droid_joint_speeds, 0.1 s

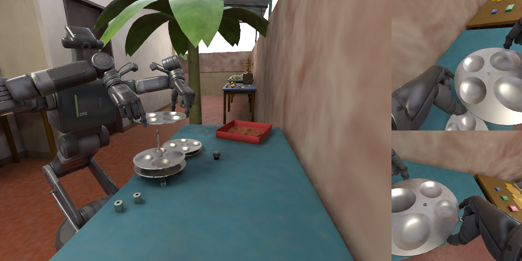R joints 109 31 -79 102 -114 88 -96, 564 -64 227, 4 20 -98, 98 -19 0, 51, tips 11 3 124, 14 93 125, 6 43 72, -10 40 65, -21 39 58. L joints 109 39 -80 93 79 -72 49, 598 117 227, -4 -20 -98, -98 18 0, 52, tips 12 -1 124, 13 -92 125, 6 -44 73, -10 -40 65, -22 -40 59. Torso joints 177. Base. Camera 1155 -502 407, -58 76 -30, 80 60 -3

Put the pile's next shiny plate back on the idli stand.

[-0.17, 0.19, -0.06, 0.06, -0.13, -0.19, -0.08, 0.50, 0.000, 0.000, 0.000, 0.000, 0.000, 0.000, 0.000, 0.000, 0.000, 0.000, 0.000, 0.000, 0.000, 0.000, 0.000, -0.15, -0.15, -0.06, -0.04, -0.19, 0.12, 0.13, 0.48, 0.000, 0.000, 0.000, 0.000, 0.000, 0.000, 0.000, 0.000, 0.000, 0.000, 0.000, 0.000, 0.000, 0.000, 0.000, 0.000, 0.000, 0.000, 0.00]
